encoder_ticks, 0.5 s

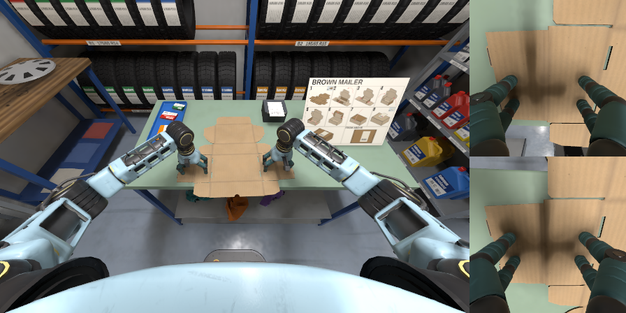R joints 42 33 -54 89 51 -92 -51, 486 -183 898, 1 0 -100, -4 100 0, 81, tips 18 -49 132, 19 48 132, -19 47 133, -19 -48 133. L joints 42 35 -57 92 52 -92 137, 473 177 898, 1 0 -100, 4 -100 0, 79, tips 19 48 132, 19 -48 133, -19 -49 132, -19 50 132. Torso joints 800. Base. Head 0 55. Camera 118 1 1490, 58 0 -82, 0 -100 0
2522,2429,1438,3057,2629,999,1469,81,18,-49,132,19,48,132,-19,47,133,-19,-48,133,2527,2447,1405,3096,2641,1002,3606,79,19,48,132,19,-48,133,-19,-49,132,-19,50,132,800,0,0,2048,2047,2673

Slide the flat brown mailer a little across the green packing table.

2434,2501,1438,3223,2615,993,1574,96,19,-57,132,19,55,132,-19,56,131,-19,-56,132,2461,2516,1404,3221,2635,1008,3635,95,19,57,132,19,-55,132,-19,-56,132,-19,55,132,798,0,0,2048,2047,2673
